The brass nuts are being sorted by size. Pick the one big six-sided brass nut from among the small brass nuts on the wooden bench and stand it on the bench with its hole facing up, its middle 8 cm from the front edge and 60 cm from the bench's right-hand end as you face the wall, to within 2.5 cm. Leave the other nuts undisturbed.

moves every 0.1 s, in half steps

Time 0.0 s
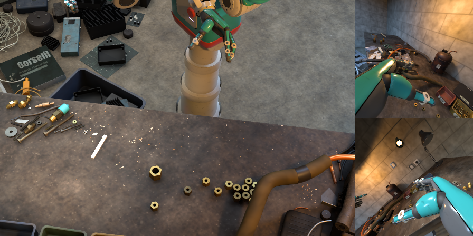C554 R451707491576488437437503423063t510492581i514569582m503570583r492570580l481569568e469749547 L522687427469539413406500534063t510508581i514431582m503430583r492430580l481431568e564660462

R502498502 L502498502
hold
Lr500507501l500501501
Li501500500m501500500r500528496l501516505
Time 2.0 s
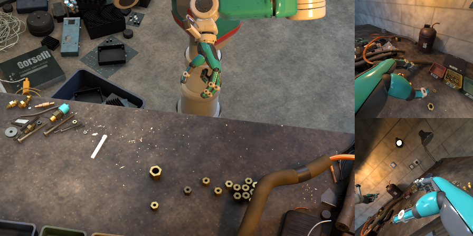C554 R452707491576488437437503423063t510492581i514569582m503570583r492570580l481569568e469749547 L514700413442559444425489565040t510492582i515442583m504441583r493474543l486474539e572674451

L486558458510536496500m500499500
L486566458508536494500
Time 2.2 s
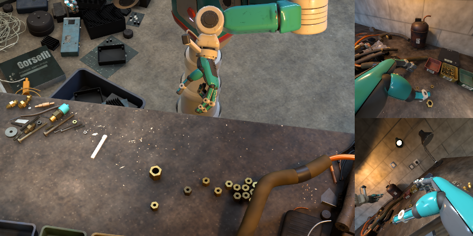C554 R452707491576488437437503423063t510492581i514569582m503570583r492570580l481569568e469749547 L512706408436562455434487574047t510497582i516441583m504440583r493474544l486474539e574680448

L488578462504534492500
L488590468502534488500
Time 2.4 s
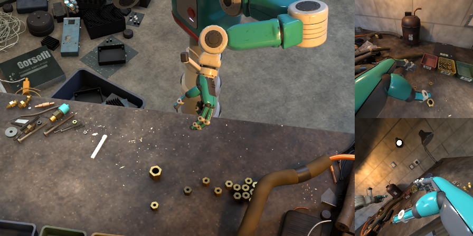C554 R452707491576488437437503423063t510492581i514569582m503570583r492570580l481569568e469749547 L510714404433565464444487582048t510498582i516441583m504440583r493474544l486474539e574686446

L488598476500532486500
L488602484498532484500
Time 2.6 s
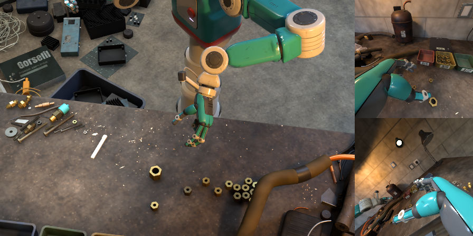C554 R452707491576488437437503423063t510492581i514569582m503570583r492570580l481569568e469749547 L509725401432568473454489588048t510498582i516441583m504440583r493474544l486474539e574691444

L488600494496530484500
L490596504494526482500
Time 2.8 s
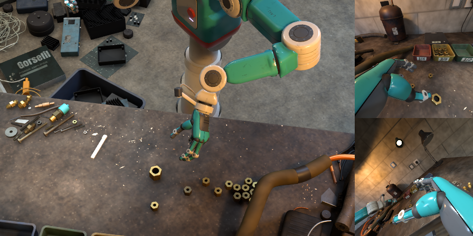C554 R452707491576488437436503423063t510492581i514569582m503570583r492570580l481569568e469749547 L507736400434572480464493593048t510498582i516441583m504440583r493474544l486474539e573700442

L492586512496520484500
L490572516496518486500
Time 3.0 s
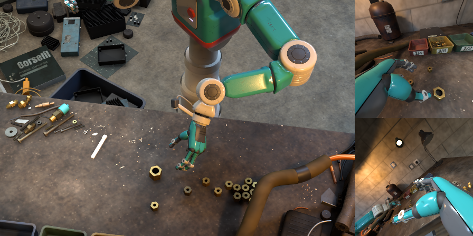C554 R452707491576488437437503423063t510492581i514569582m503570583r492570580l481569568e469749548 L506745401437576483471496595048t510498582i516441583m504440583r493474544l486474539e573713443

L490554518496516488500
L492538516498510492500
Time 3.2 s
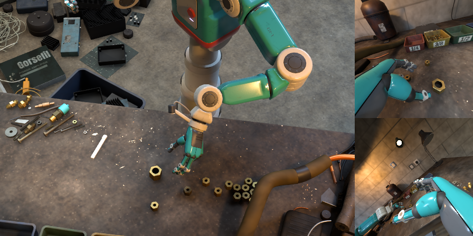C554 R452707491576488437437503423063t510492581i514569582m503570583r492570580l481569568e469749548 L505752402440578486476499597048t510498582i516441583m504440583r493474544l486474539e572718444

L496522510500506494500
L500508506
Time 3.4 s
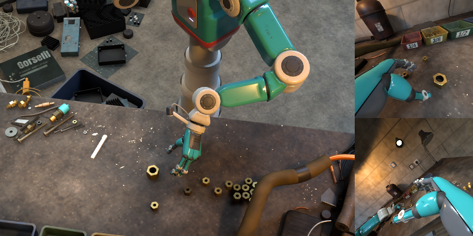C554 R452707491576488437437503423063t510492581i514569582m503570583r492570580l481569568e469749548 L504755403441580487479500598048t510498582i516441583m504440583r493474544l486474539e571720444

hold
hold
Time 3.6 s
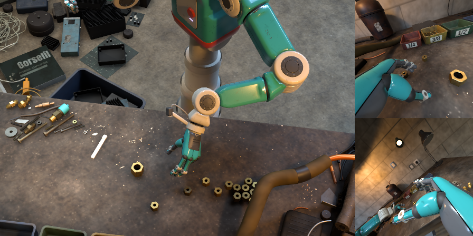C554 R452707491576488437437503423063t510492581i514569582m503570583r492570580l481569568e469749547 L504755403441580488479500598048t510498582i516441583m504440583r493474544l486474539e571720444

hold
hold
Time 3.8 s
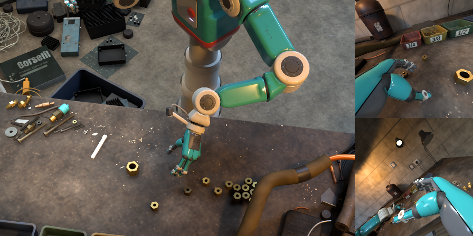C554 R452707491576488437437503423063t510492581i514569582m503570583r492570580l481569568e469749547 L504755403441580488479499598048t510498582i516441583m504440583r493474544l486474539e571720444

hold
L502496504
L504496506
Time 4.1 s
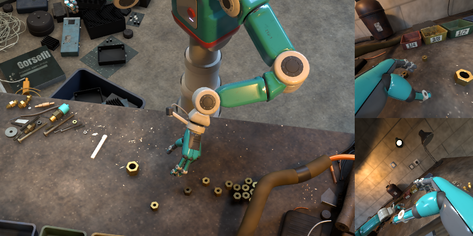C554 R452707491576488437437503423063t510492581i514569582m503570583r492570580l481569568e469749547 L504755403441580488479499598048t510498582i516441583m504440583r493474544l486474539e571720444

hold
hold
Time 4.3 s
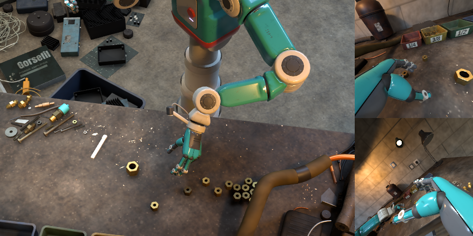C554 R452707491576488437437503423063t510492581i514569582m503570583r492570580l481569568e469749547 L504755404441580488479500598048t510498582i516441583m504440583r493474544l486474539e571720444

hold
L488496504
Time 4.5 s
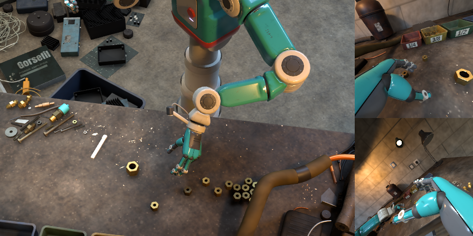C554 R452707491576488437437503423063t510492581i514569582m503570583r492570580l481569568e469749547 L504755404441580488479500598048t510498582i516441583m504440583r493474544l486474539e571720444

L472494506
L456496510498502500500
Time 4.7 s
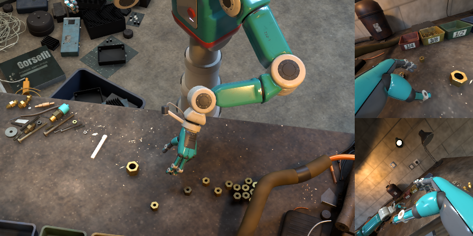C554 R452707491576488437437503423063t510492581i514569582m503570583r492570580l481569568e469749547 L501754404441580488479500598048t510498582i516441583m504440583r493474544l486474539e569723444

L448500510498504500500
L444508508
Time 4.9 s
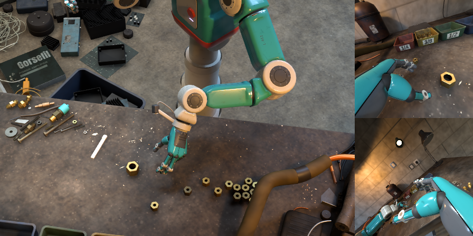C554 R452707491576488437437503423063t510492581i514569582m503570583r492570580l481569568e469749547 L495755405441580488480500598048t510498582i516441583m504440583r493474544l486474539e564728444

L444518508500504502500
L452528506e450522500
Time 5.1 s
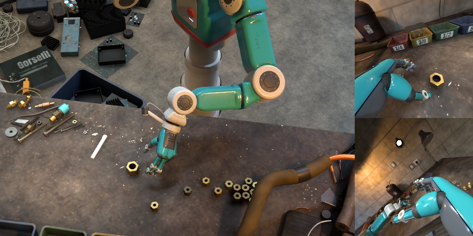C554 R451707491576488437436503423063t510492581i514569582m503570583r492570580l481569568e469749547 L489757405441580489482500598048t510498582i516441583m504440583r493474544l486474539e559732444

L462532504t500496500i500503500m500503500e462494488
L474530500498502500500t500494500i500502500r500500499e470478480
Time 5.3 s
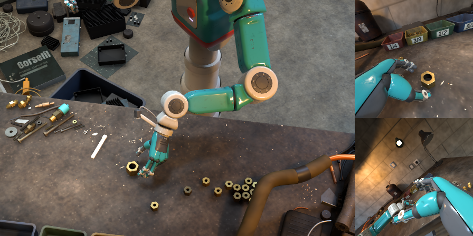C554 R452707491576488437436503423063t510492581i514569582m503570583r492570580l481569568e469749548 L485761405440580489482500598045t510497582i516442583m504442583r493474544l486474539e555731443

L482524498t500497500i500502500m500503500e476476482
L488518500500500500500t500493500i500504500m500504500e480482488
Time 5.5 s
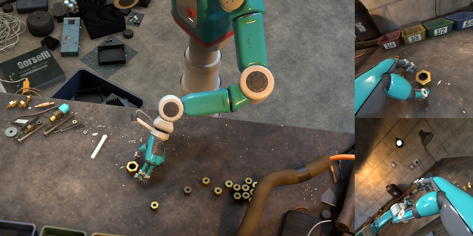C554 R452707491576488437437503423063t510492581i514569582m503570583r492570580l481569568e469749548 L483763405440580489483500598041t510494582i516443583m504443583r493474543l486474539e553729441

L494512502t500501500i500499500m500501500e484488492
L498506502i500500499e490494496
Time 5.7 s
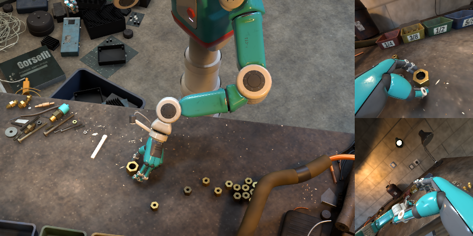C554 R452707491576488437437503423063t510492581i514569582m503570583r492570580l481569568e469749548 L482765405440580489482500598038t510492582i516444583m504445583r493474543l486474539e551727440

L500500502i500499500
hold
Lt500496500i500506500m500505500
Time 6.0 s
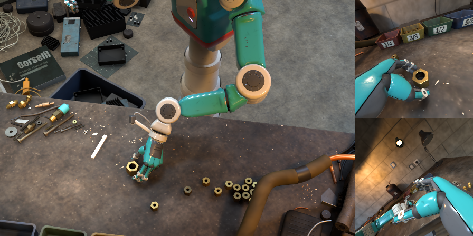C554 R452707491576488437437503423063t510492581i514569582m503570583r492570580l481569568e469749548 L482765405440580489482500598041t510495582i516443583m504444583r493474543l486474539e551727440

Li500505500
Li500505500m500505500
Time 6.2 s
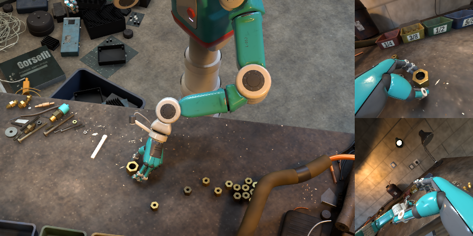C554 R452707491576488437437503423063t510492581i514569582m503570583r492570580l481569568e469749548 L482765405440580489482500598034t510492582i516448583m504448583r493474543l486474539e551727440

Lt500496500i500505500m500505500
Lt500496500i500505500m500505500
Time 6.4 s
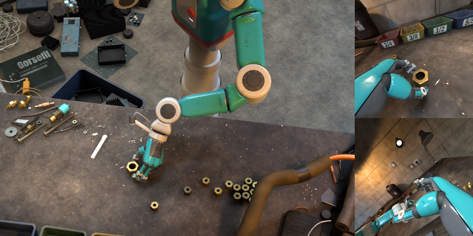C554 R452707491576488437437503423063t510492581i514569582m503570583r492570580l481569568e469749548 L482765405440580489482500598030t510490582i516450583m504450583r493474543l486474539e551727440

Lt500496500i500505500m500505500
Lt500495500i500505500m500505500
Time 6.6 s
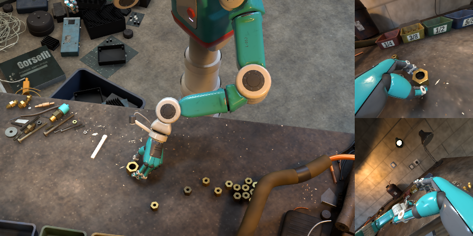C554 R452707491576488437437503423063t510492581i514569582m503570583r492570580l481569568e469749548 L482765405440580489482500598025t510488583i516453583m504453583r493474543l486474539e551727440

Lt500500499i500506500m500501500
Lt500490498i499504499m500504498
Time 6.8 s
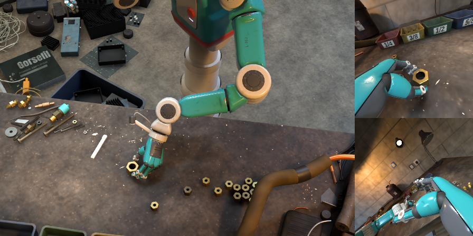C554 R452707491576488437437503423063t510492581i514569582m503570583r492570580l481569568e469749548 L482765405440580489482500598024t510489583i516454583m504454583r493474543l486474539e551727440

Lt501481495i499507498m500508497r500500498l501500499
Lt503473491i498510496m500510495l501500498
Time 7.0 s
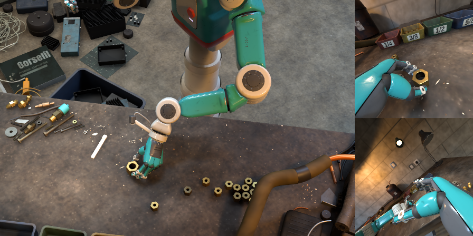C554 R452707491576488437437503423063t510492581i514569582m503570583r492570580l481569568e469749548 L482765405441580489482500598023t510487582i516455583m504454583r493474543l486474539e551727440

Lt503475492
Li499512496m499512495r500500498l500500498
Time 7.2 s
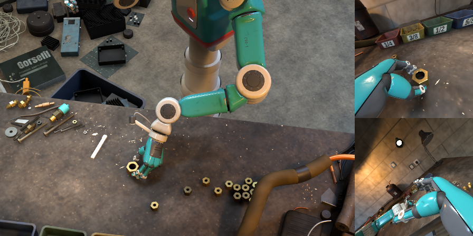C554 R452707491576488437437503423063t510492581i514569582m503570583r492570580l481569568e469749548 L482765405441580489482500598022t510486582i515455583m505454582r493474542l486474537e551727440

hold
Lm499512496r500500498l500500498
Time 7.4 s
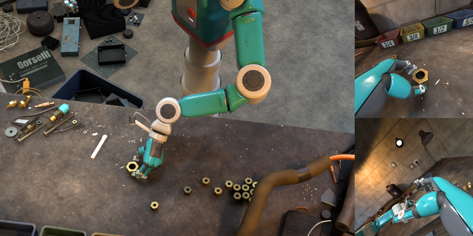C554 R452707491576488437437503423063t510492581i514569582m503570583r492570580l481569568e469749548 L482765405441580489482500598021t510486582i517455583m504455582r494474540l486474536e551727440

Lt503479493i498511497m500509497r500500498
L502490504500498500500
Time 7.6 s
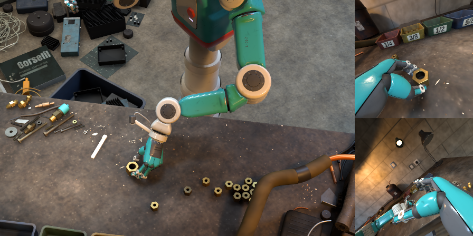C554 R452707491576488437437503423063t510492581i514569582m503570583r492570580l481569568e469749548 L482765405441580489482500598021t510486582i517455583m504455582r494474539l486474535e551727440

L502474506500494500500l500499499
L504458518500490500500t502483495i498510497m500508497r500499499
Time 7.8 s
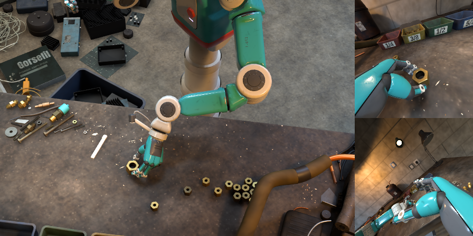C554 R452707491576488437437503423063t510492581i514569582m503570583r492570580l481569568e469749548 L482762405441580488480500598021t510486582i517454583m504455583r494474539l486474535e551726440

L508448536500486500500
L512450560498484500500l500499499
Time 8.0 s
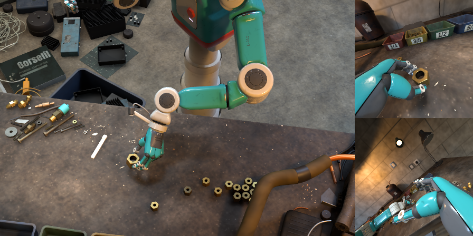C554 R452707491576488437437503423063t510492581i514569582m503570583r492570580l481569568e469749548 L483757408442580485476500597021t510486582i516454583m504455583r494473538l486473534e552725439

L517462584500480500500t502481494i498511497m499509497r500499499e496496498
L519484594500478500500t502478493i498512496m499510496e484490494
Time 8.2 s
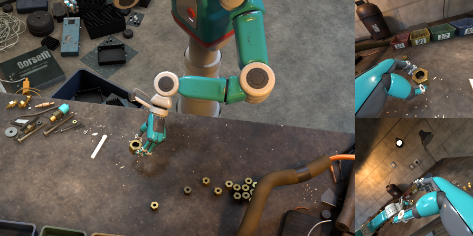C554 R452707491576488437437503423063t510492581i514569582m503570583r492570580l481569568e469749548 L485753416443580481469500595021t510486582i516454583m504455583r494473538l486473534e552724439

L517508590500480500500t503476492i498514496m499511496e470482490
L513528572500484500500e464482490
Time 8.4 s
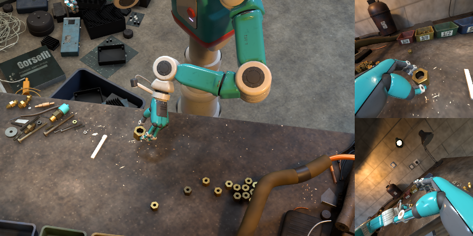C554 R452707491576488437437503423063t510492581i514569582m503570583r492570580l481569568e469749548 L487754425444580477462500592021t510486582i516454583m503455583r494472537l486472534e550723438

L512538550500490500500e462484494
L508538530i498514495e470488496
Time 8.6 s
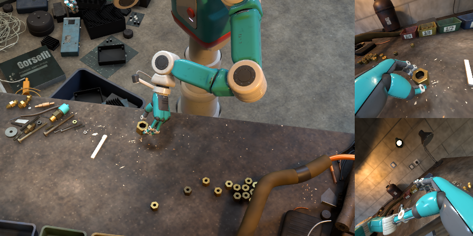C554 R451707491576488437437503423063t510492581i514569582m503570583r492570580l481569568e469749547 L488758430445580474458500591021t510486582i516454583m503455583r494472537l486472533e546721437

L506530514e478490498
L504520506e484494500
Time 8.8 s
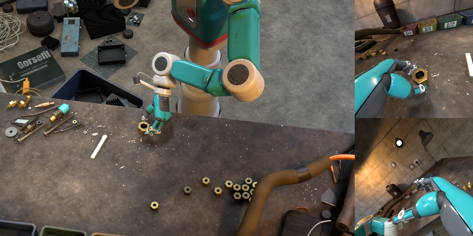C554 R451707491576488437437503423063t510492581i514569582m503570583r492570580l481569568e469749547 L488761432445580474458500591021t510486582i516454583m503455583r494472537l486472533e544720437

hold
hold
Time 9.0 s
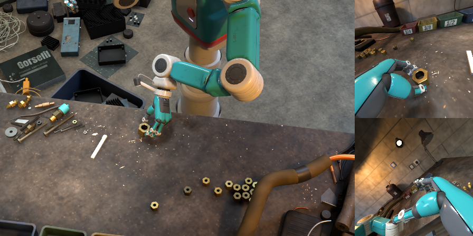C554 R452707491576488437437503423063t510492581i514569582m503570583r492570580l481569568e469749548 L488762432445580474458500591021t510486582i516454583m503455583r494472537l486472533e544719437

hold
L500504502
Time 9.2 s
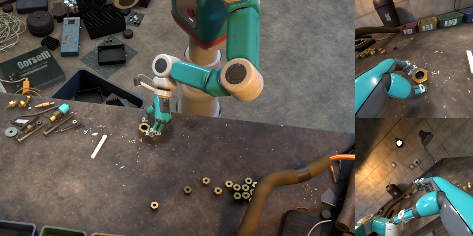C554 R452707491576488437437503423063t510492581i514569582m503570583r492570580l481569568e469749548 L488763432445580474458500591021t510486582i516454583m503456583r494472537l486472533e544719437

L502510502e490498500
L502510502e488496500
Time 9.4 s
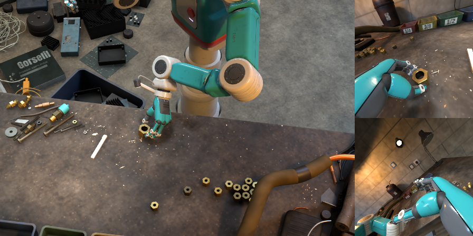C554 R452707491576488437437503423063t510492581i514569582m503570583r492570580l481569568e469749548 L489764432445580474458500591021t510486582i516454583m503455583r494472537l486472533e543719437

L500506502e490498500
Le492502502
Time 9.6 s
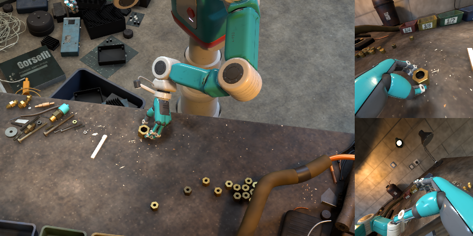C554 R451707491576488437437503423063t510492581i514569582m503570583r492570580l481569568e469749548 L488765432445580474458500591021t511486582i516454583m503455583r494472537l486472533e543719437

hold
L502500502
Lt501477492
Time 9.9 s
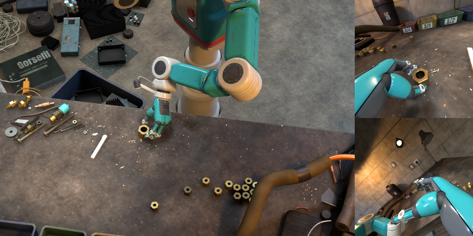C554 R452707491576488437437503423063t510492581i514569582m503570583r492570580l481569568e469749548 L488765432445580474458500591021t511486582i516454583m503455583r494472537l486472533e543719437

hold
Lt500488497i498507498m501505498
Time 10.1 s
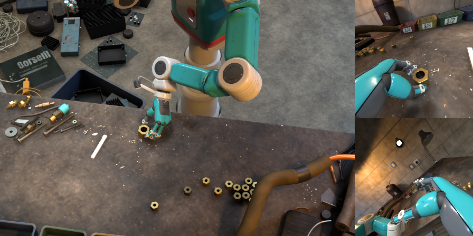C554 R451707491576488437437503423063t510492581i514569582m503570583r492570580l481569568e469749548 L488765432445580474458500591021t510486582i516454583m503455583r494472537l486472533e543719437

Lt501500500i500500501m500501500
Lt500502500i500498500m500498500
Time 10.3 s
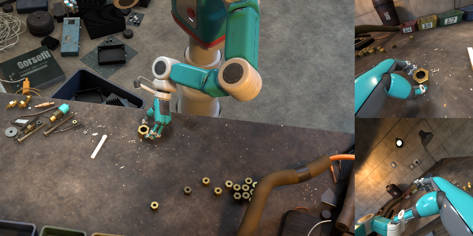C554 R451707491576488437437503423063t510492581i514569582m503570583r492570580l481569568e469749548 L488765432445580474458500591023t511487582i516453584m503455583r494472537l486472533e543719437

Lt500504500i500496500m499496500
Lt500508500i500491499m500489500r500500501l500500501
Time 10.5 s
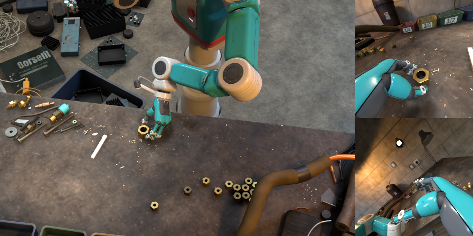C554 R451707491576488437437503423063t510492581i514569582m503570583r492570580l481569568e469749548 L488765432445580475458500591027t511489582i516451583m503453583r494472537l486472534e543719437

Lt500507500m500491500r500502502l501502502
Lt500503500i500495500m501493500r500501504l500501503
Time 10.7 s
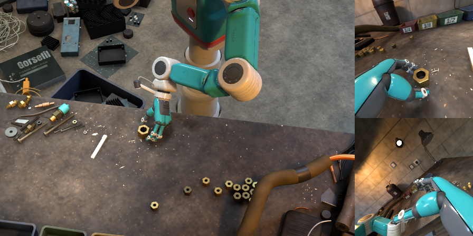C554 R451707491576488437437503423063t510492581i514569582m503570583r492570580l481569568e469749548 L488765432445580475458500591039t511494582i516445583m503446583r494473539l486474535e543719437

Lm501498500l500502502
L502492502t499507500i499492500m501491500r500500502l500500503
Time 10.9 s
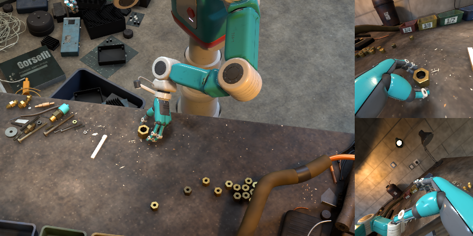C554 R451707491576488437437503423063t510492581i514569582m503570583r492570580l481569568e469749548 L488765432445580475458500591040t511494582i516444583m504444583r494473541l486474536e543719437

L506480504r500500503l500500503
L510462502500498500500m500494500
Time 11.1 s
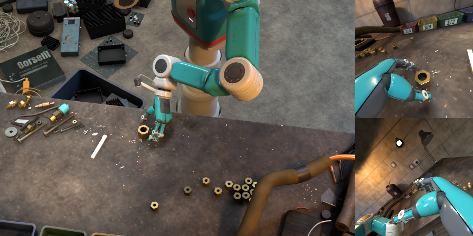C554 R451707491576488437437503423063t510492581i514569582m503570583r492570580l481569568e469749548 L489762432445580474458500591053t510500582i516438583m504437583r494474542l486474538e543718436

L514446500500494500500
L522432496500488500500
